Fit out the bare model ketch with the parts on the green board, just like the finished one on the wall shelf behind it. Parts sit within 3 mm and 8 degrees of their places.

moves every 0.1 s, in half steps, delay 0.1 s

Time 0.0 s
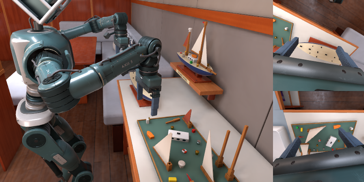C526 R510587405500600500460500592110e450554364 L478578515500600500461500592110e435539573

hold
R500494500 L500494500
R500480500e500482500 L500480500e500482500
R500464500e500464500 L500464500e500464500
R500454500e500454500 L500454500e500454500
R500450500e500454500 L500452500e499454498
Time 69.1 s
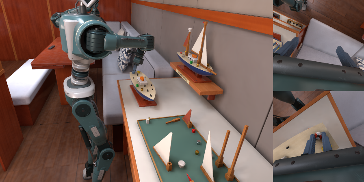C526 R494629600474596504515500599019e514555526 L418566651500600500463500593110e351541636

hold
hold
hold
R502490499
R503472497
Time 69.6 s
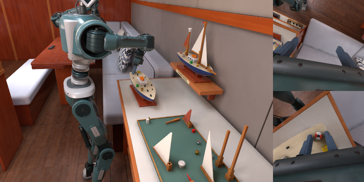C526 R494629600474596504515500599035e514555525 L418566651500600500463500593110e351541636

R513456481499502498500
R528448457499506496500e534454457
R544452432498512494500e546452430
R559468412497518492500e546456412
R565482400497524491500e544462399
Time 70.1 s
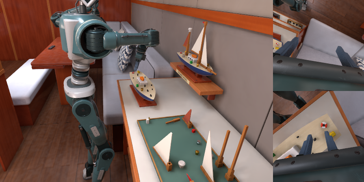C526 R500618591477597505520500598035e521546516 L418566651500600500463500593110e351541636

R568492395496528489500e535464397
R562500390494530487500
R557502388494532487500
R550506386493534485500
R544510381491536486500e501474404
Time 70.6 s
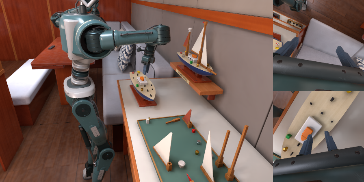C526 R517616562489599506545500589035e530537488 L418566651500600500463500593110e351541636

R535512378489536487500e494476409
R528514376487538487500e489484413
R519516375487538487500e484488415
R512518373485536488500
R504518376486534490500e473518410
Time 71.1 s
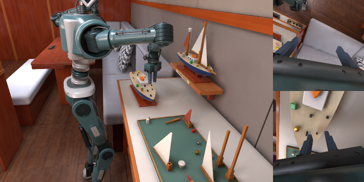C526 R526619528503600498573500568035e527532462 L418566651500600500463500593110e351541636

R498518376487534492500e465536396
R491518374487534492500e453546393
R483516375485532493500e443546395
R475520377486528496500e432538405 Le501506502
R471526379488524496500e420530409
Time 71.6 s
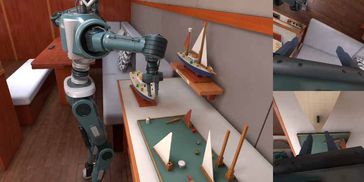C526 R524624494508598484591500541035e515541434 L418566651500600500463500593110e351540635

R475534395490518497500
R478546417493512498500
R486552448497506499500e464522474
R494546475e489516493
R497530492e503508503
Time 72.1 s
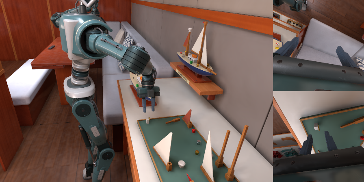C526 R517636469507597476596500527035e498549417 L418566651500600500463500593110e351541636

R502512499
R500502500
hold
hold
R498522501500500500495
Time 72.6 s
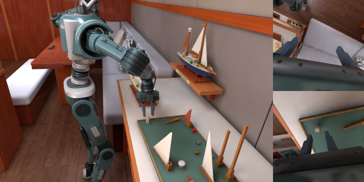C526 R517639468507597476596500527035e499549417 L418566651500600500463500593110e351541636

R498542501
R500544500e513520513
R500534500e507518508
R500518500e504510505
R500506500
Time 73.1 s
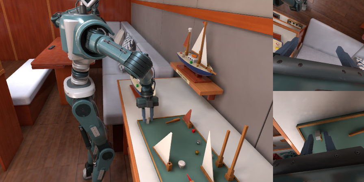C526 R517648468507597476596500527030e501553420 L418566651500600500463500593110e351541636

R500500500500500500500
hold
R500500500500500500470
hold
hold
hold
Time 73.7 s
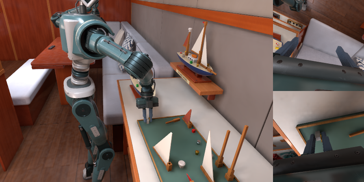C526 R517648468507597476596500527016e502553420 L418566651500600500463500593110e351541636

R500496500
R500480500
R501458504
R502436518
R505418540500498500500
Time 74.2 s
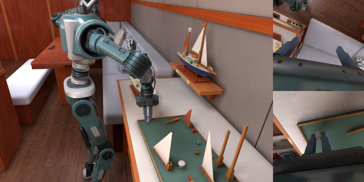C526 R517643468507597476596500527016e500552418 L418566651500600500463500593110e351541636

R509418571498488501500
R513426599498474501500
R516438615498460501500e582486586
R516450621500452500500e580480598
R516464628500446500500 Le500500500
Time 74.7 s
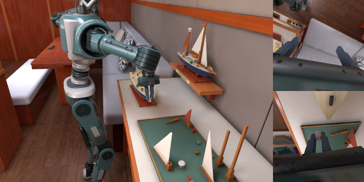C526 R520623489511597477590500544016e512548430 L418566651500600500463500593110e351541636

R516474634501440502500
R512486633501436502500
R503494634502434499500
R489492635502432499500
R474488636502432499500e515494618
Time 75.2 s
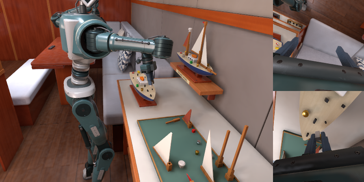C526 R523617525522597486551501586016e528546461 L418566651500600500463500593110e351541636

R462484629502436499500e506486612
R453480624500442500500
R446486622501446502500
R445498618501452502500
R456526593502466499500
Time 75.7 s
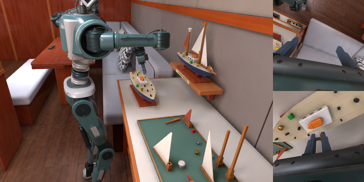C526 R513612561525597500495501600016e529544493 L418566651500600500463500593110e351541636

R468548566502478499500e478526565
R483552536502488499500
R495542510
R500524500
hold
